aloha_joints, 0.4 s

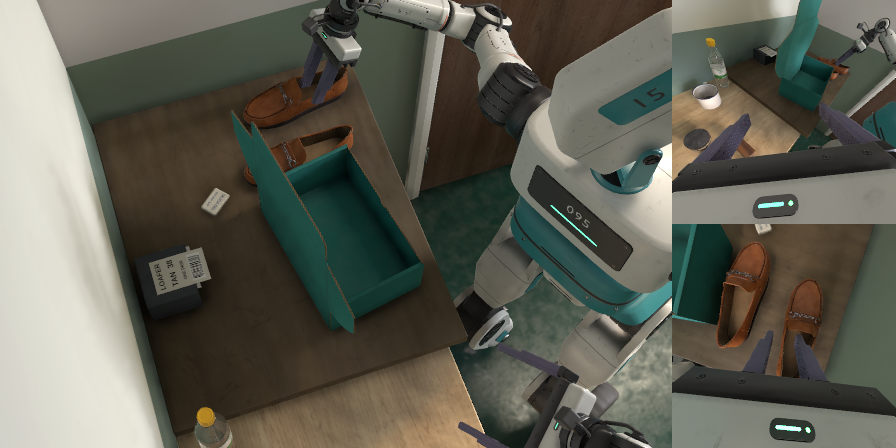R joints -49 36 81 110 -104 97 -22, 179 -626 75, 39 -3 -92, -19 -98 -5, 40. L joints 41 35 -11 116 -84 92 -6, 428 90 254, 11 -84 -53, -90 -31 31, 128. Torso joints 341. Base. Camera 905 260 1722, -30 -34 -89, -75 67 0
[0.711, 0.607, -0.195, 2.018, -1.458, 1.600, -0.097, 1.00, -0.847, 0.624, 1.422, 1.927, -1.822, 1.685, -0.389, 0.31, 0.341, 0.000, 0.000, 0.000]

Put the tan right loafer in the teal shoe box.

[0.710, 0.607, -0.195, 2.017, -1.458, 1.600, -0.098, 1.00, -0.817, 0.591, 1.299, 1.896, -1.885, 1.585, -0.428, 0.31, 0.341, 0.000, 0.000, 0.000]
